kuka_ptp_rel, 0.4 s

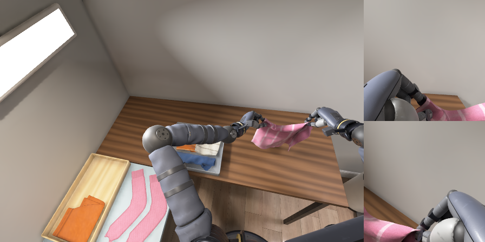R joints 51 29 -27 113 38 -83 36, 606 -128 298, 29 28 -91, 93 14 34, 0, tips 15 42 125, 17 52 126, 6 45 63, -10 43 56, -22 41 51. L joints 118 37 -136 109 158 20 16, 602 39 268, 15 -83 -53, -98 -8 -16, 0, tips 14 -43 122, 17 -53 124, 6 -45 63, -10 -43 56, -22 -42 51. Torso joints 670. Base. Camera 54 213 972, 58 24 -78, 21 -97 -14

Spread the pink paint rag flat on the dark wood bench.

R: PTP_REL {A1 -2.89, A2 0.13, A3 -0.94, A4 1.50, A5 -4.76, A6 -1.36, A7 4.37}
L: PTP_REL {A1 8.32, A2 -9.07, A3 -8.25, A4 -0.46, A5 4.93, A6 0.28, A7 -4.91}
